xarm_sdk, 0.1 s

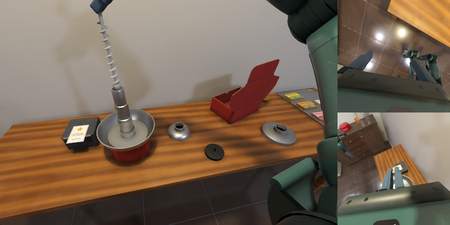R 541 -61 488, 36 70 -61, 89 -45 0, 7. L 342 471 269, 0 0 -100, 0 -100 0, 110. Base. Head -24 39. Camera 108 -35 514, 71 -32 -63, -41 -91 0
right.set_servo_cartesian([541.1, -60.9, 488.4, 179.5, -52.2, 63.4])
right.set_gripper_position(53)
left.set_servo_cartesian([342.1, 470.8, 268.9, 180.0, 0.0, 0.0])
left.set_gripper_position(850)
base.move(0.0, 0.0, 0.0)
head.move(-24.1, 38.9)

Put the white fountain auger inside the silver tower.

right.set_servo_cartesian([541.2, -60.4, 452.6, 179.5, -52.1, 63.4])
right.set_gripper_position(1)
left.set_servo_cartesian([341.9, 470.9, 268.7, 180.0, 0.0, 0.0])
base.move(0.0, -0.1, 0.0)
